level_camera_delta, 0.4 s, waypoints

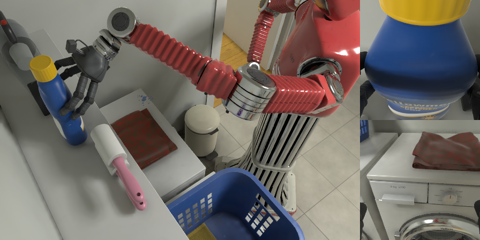R 174 1204 977, -74 23 -64, -65 -1 76, 126, tips 18 -74 147, 18 74 147, -18 74 147, -18 -74 147. L -298 606 504, -71 50 -49, -57 0 82, 109, tips 19 64 147, 18 -61 147, -18 -60 148, -18 65 150. Camera 2184, 0 81 58, 100 1 0

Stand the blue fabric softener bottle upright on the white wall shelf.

R500500500t500500500i500500500m500500500r500501500 L500501500500500500516t500508500i500491499m500490499r500508497
